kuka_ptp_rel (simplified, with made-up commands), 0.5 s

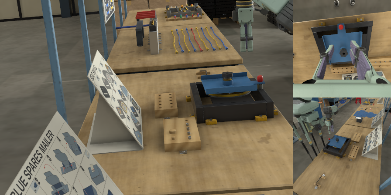R joints -55 115 56 121 49 102 108, 524 -91 242, -1 0 -100, 11 99 0, 46. Torso joints 618. Base. Camera 856 1699 614, 4 -96 -29, -100 -1 -9

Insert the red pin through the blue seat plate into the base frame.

PTP_REL {A1 0.45, A2 0.32, A3 -0.03, A4 -1.39, A5 -0.02, A6 0.70, A7 0.56}
GRIP(79.9)
